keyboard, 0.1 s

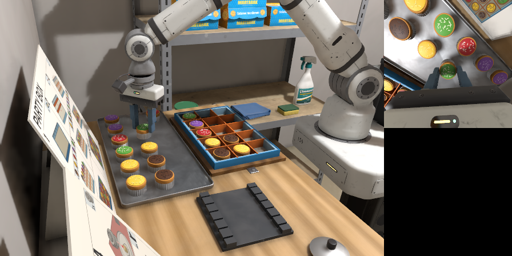R -125 413 796, 0 100 0, -92 0 40, 41. Base. Camera 1250, 1 46 89, 100 -2 0

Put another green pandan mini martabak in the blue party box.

> d12 r8 w2 x1
